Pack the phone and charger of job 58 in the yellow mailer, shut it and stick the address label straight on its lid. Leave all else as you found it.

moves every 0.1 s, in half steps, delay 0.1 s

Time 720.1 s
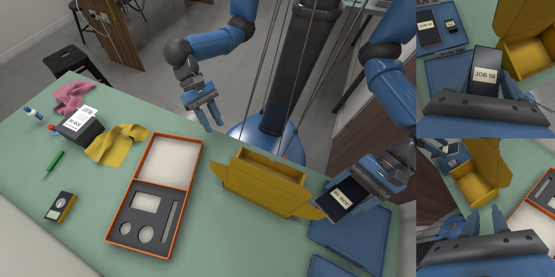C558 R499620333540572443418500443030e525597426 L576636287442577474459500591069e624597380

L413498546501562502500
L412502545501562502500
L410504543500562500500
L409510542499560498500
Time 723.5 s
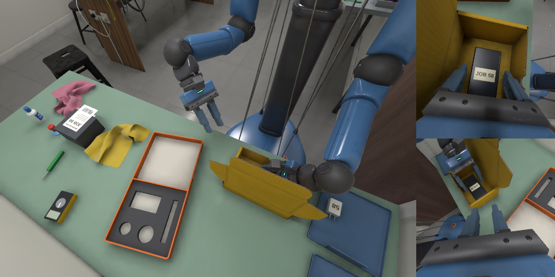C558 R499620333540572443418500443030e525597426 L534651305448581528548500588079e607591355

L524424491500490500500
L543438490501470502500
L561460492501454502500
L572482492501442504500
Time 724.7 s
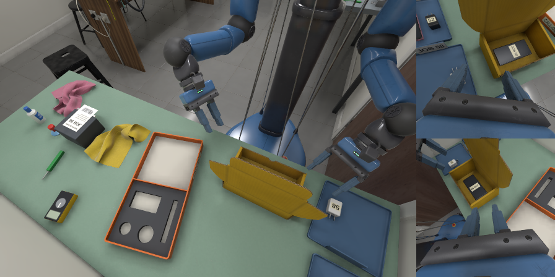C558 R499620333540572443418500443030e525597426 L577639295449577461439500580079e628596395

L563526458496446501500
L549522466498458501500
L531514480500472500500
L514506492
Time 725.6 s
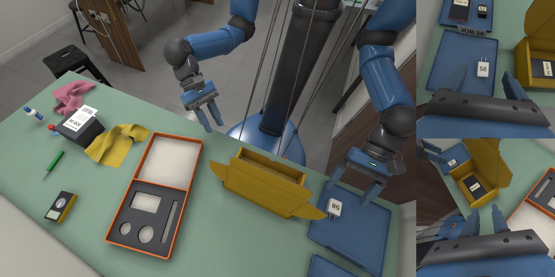C558 R499620333540572443418500443030e525597426 L588645286464576446416500555079e627596395

L485540467503500497500
L489540476504500499500
L493538488502500499500
L498532494
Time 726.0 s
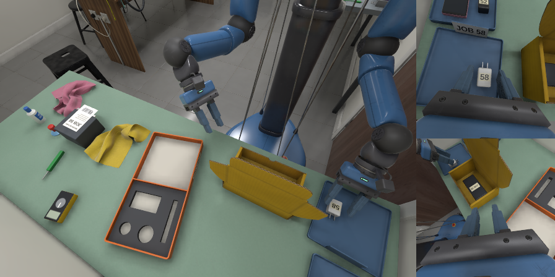C558 R499620333540572443418500443030e525597426 L586653280465578448416500555052e626596389

L500518500
hold
hold
hold
L500500500500500500460
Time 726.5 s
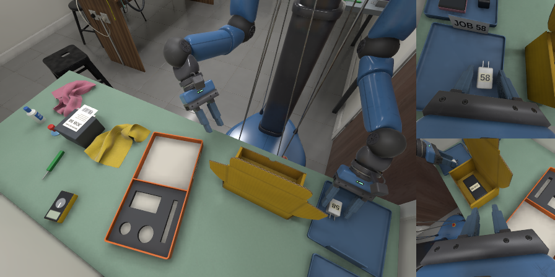C558 R499620333540572443418500443030e525597426 L585657280465578447416500555052e626597387

L500498500500500500460
L500498500500500500460
hold
L500500500500500500462
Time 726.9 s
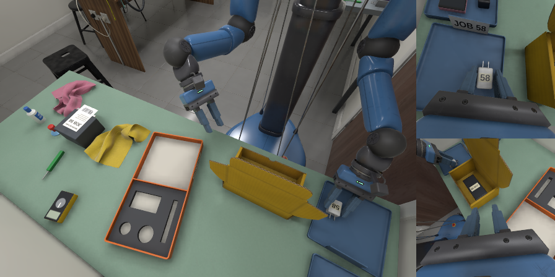C558 R499620333540572443418500443030e525597426 L585656280465578447416500555033e626597387

hold
R499498498 L500496500
R499494487497494499500 L499476503
R500488477496490495500 L496454506
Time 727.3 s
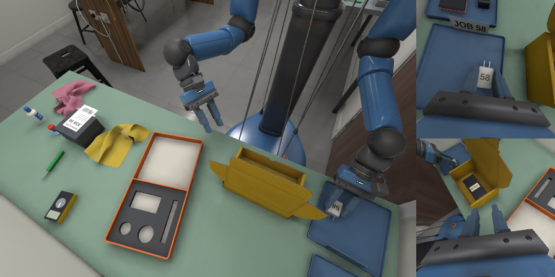C558 R499619332541571443419499441030e524597425 L585654281465578447416500555033e626597388

R499484470495488493500 L485440512500506500500
R498482467493486494500 L469434520498514501500
R499478460492482495500 L446438532498524501500
R500476455493480492500 L424448538499532503500
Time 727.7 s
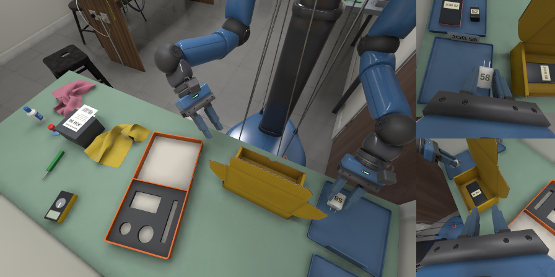C558 R499615324550566445426500433030e518595417 L579641285460577450422501563033e627596390

R500478451493480492500 L410466539499538503500
R500484449493480494500 L401484538501544502500
R504488449493478494500 L397496540501546502500
R507492450493480494500 L400502541500544500500
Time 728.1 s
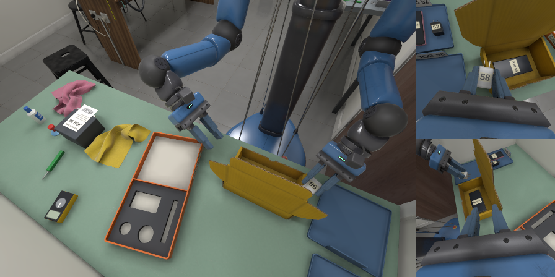C558 R499612315561561450436500423030e511593408 L560636292448577463442500581033e627597387

R505496457496484495500 L403512542502542499500
R506498466497486497500 L406516539502538499500
R506500472497488499500 L424518531502528499500
R506502476499492498500 L448518522502520499500
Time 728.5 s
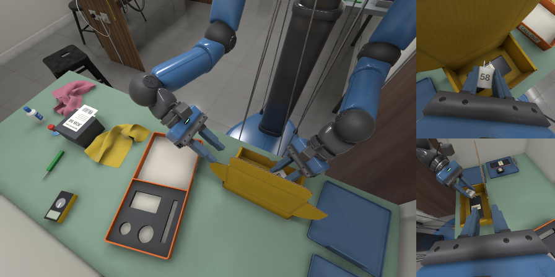C558 R501611305570558457448500415030e504587396 L538639301440578481470500595033e621597377

R504500488500496500500 L473510513
R501500497
L500500500
hold
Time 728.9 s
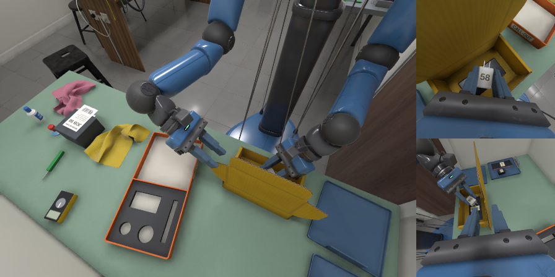C558 R501612303570558458449500414030e504586394 L535641303439578484474499597033e619596376

hold
hold
R516512492 L494518502500504500500
R530522484 L491538505500508500500
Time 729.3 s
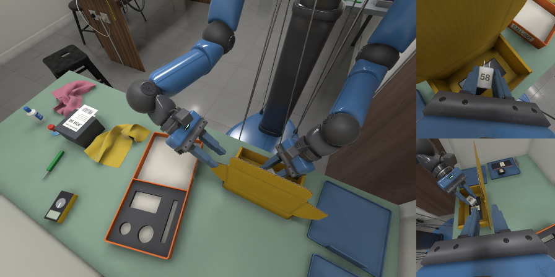C558 R502613303570558458449500414030e504586394 L534642303439578485475500597033e619596375

R537528479 L493548505
R536528477 L498548501
R535528480 L500538500
R530524482 L501526502
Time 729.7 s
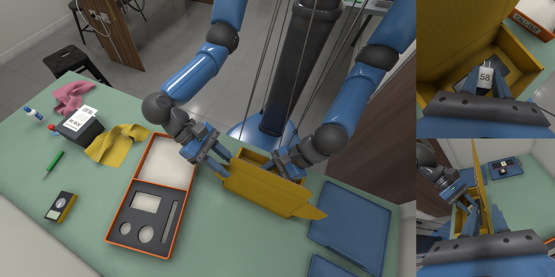C558 R510619298570558458449500414030e507586392 L533652303439578486477499597033e618596374

R516514492 L501512502
hold
R500498500
R500498500
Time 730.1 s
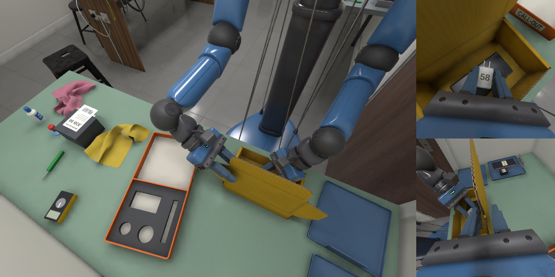C558 R512621297570558458449500414030e508586392 L533654304439578486477500597033e618596374

R500500500500500500470 L501500502500500500513
hold
hold
L500500500
hold
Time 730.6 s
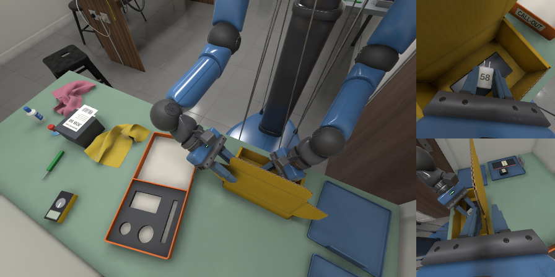C558 R512621297570558458449500414017e508586392 L533654304439578486477500597045e618596374

hold
L502496499
L511474500
L523450500
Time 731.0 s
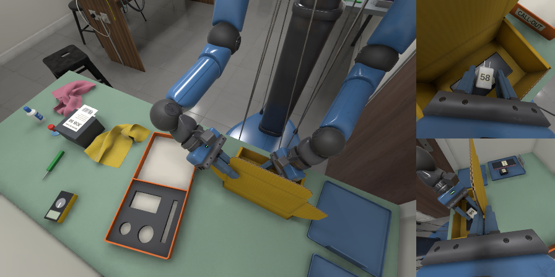C558 R512621297570558458449500414006e508586392 L534653304439578486477500597046e619596375

L536430495500502500500
L547422488500506500500
L560432473500516500500
L571448456500524500500
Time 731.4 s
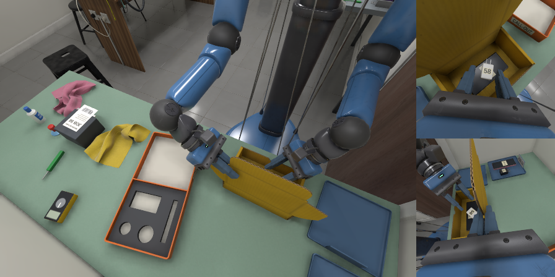C558 R512621297570558458449500414006e508586392 L543638302438578488481500598046e621597376

L577460443501530502500
L578468440501532502500
L580470439500532500500
L577470438498532501500
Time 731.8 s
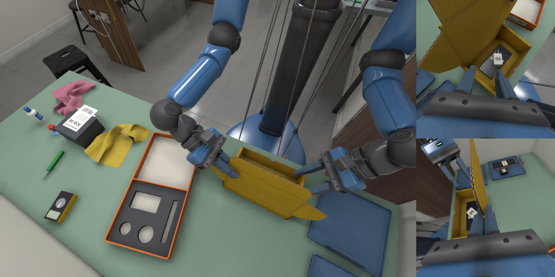C558 R512621297570558459449500414006e508586392 L559630290436577502503499600046e619595363

L560472428498530501500
L535476418500528500500
L498484411502522499500
L465492409500516500500
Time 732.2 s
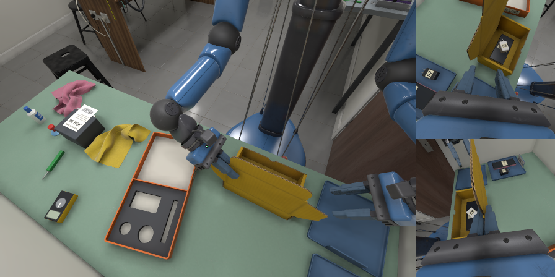C558 R512621297570558458449500414006e508586392 L570624274437576516524500597046e618586340

L447496413500514500500
L443496425500512500500
L448496471499508503500
L462498517500504504500
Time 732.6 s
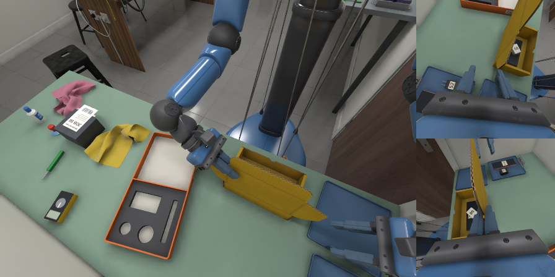C558 R512621296570558459449500414006e508586392 L559623256439575523535499594046e611573321

L490502540500502504500
L515500544502500506500
L518500547503500507500
L508500548503502507500
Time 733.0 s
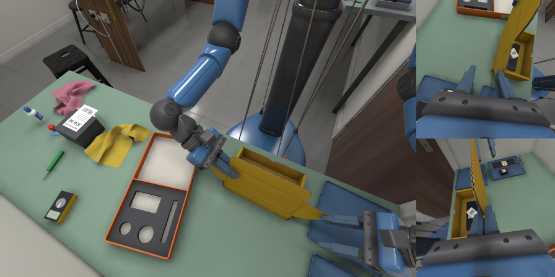C558 R513621297571558459450500414006e508586392 L558623265436573525536500593045e613580329

L493502550504506509500
L481502546507506512500
L471502541508506514500
L464502535505510513500
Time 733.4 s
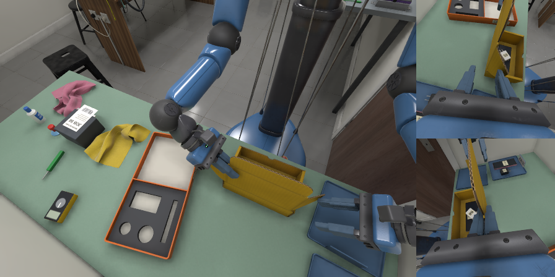C558 R512621297571558459450500413006e508586392 L556623274431567529539500592046e614584336

L456502525506514510500
L451502517505516509500
L455500511504516509500
L462500508503512507500
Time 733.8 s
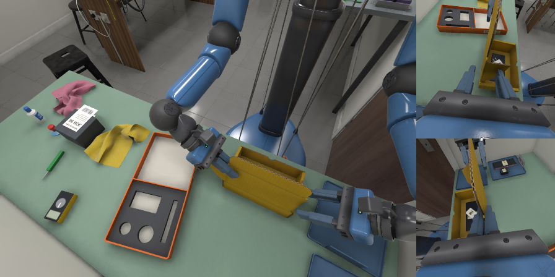C558 R512621297570558458449500414006e508586392 L547624279430560539549500587046e610581332

L478500504503506503500
L493498503501502502500
L498498501
hold
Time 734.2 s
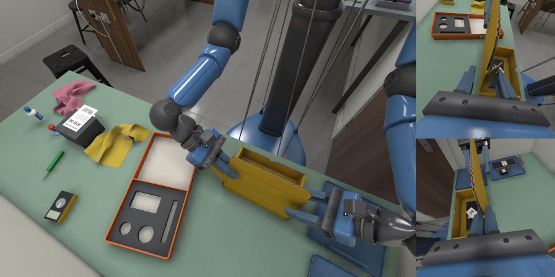C558 R512621297570558458449500414006e508586392 L543624280431557543553500585046e608579330

L500500500500500500460
L500500500500500500460
L500500500500498500460
hold
L500500500500500500460
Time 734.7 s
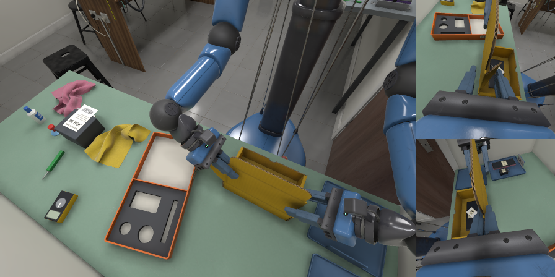C558 R512621297570558458449500414006e508586392 L543624280430557543553500585028e608579330

L500498500500500500472
hold
hold
hold
hold
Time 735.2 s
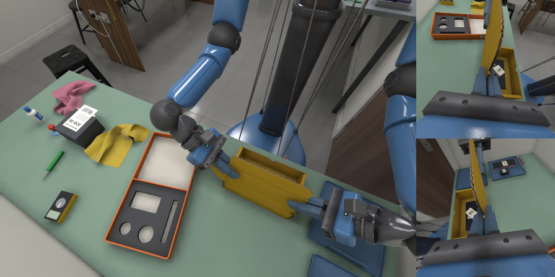C558 R512621297571557459450500414006e508586392 L543624280431557544553500585007e608579330

hold
R500498500500500500512
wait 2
L500500500
hold
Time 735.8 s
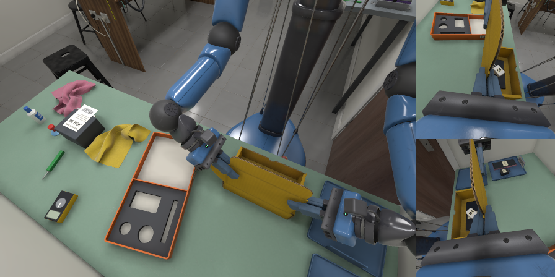C558 R512621297571558459450500413013e508586392 L543624280431557544553500585007e608579330

hold
R499498503
R485488510
R469474519
